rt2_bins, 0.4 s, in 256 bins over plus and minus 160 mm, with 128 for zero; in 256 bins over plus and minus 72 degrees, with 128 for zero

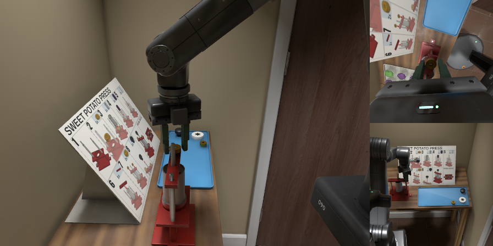R 510 -157 194, 0 0 -100, -96 -27 0, 34. Base. Camera 511 359 498, -4 -90 -43, -100 5 0

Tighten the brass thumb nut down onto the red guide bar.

0 128 128 128 128 128 172 190 128 128 128
